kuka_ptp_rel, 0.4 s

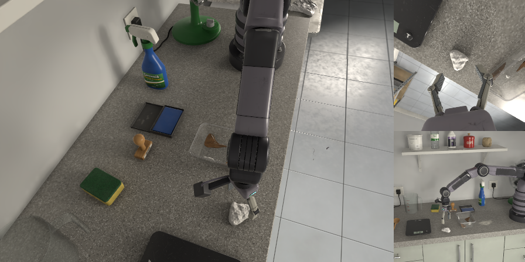R joints -53 75 48 1 57 45, 363 486 991, -1 0 -100, 13 -99 0, 68. Camera 508 657 1543, -20 -56 -80, -90 43 -7

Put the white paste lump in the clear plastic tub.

PTP_REL {A1 0.07, A2 5.90, A3 -3.57, A4 0.02, A5 -2.27, A6 0.39}
